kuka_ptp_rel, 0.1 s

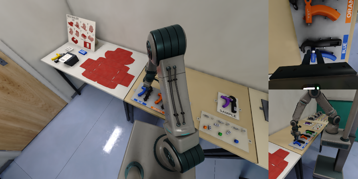R joints -39 39 -16 115 20 28 109, 474 197 871, 1 -1 -100, -98 19 -1, 19. Torso joints 564. Base. Camera -9 171 1563, 53 16 -84, 29 -96 0

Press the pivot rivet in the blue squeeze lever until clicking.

PTP_REL {A1 -0.07, A2 -0.09, A3 -0.08, A4 -0.05, A5 -0.05, A6 0.15, A7 0.06}
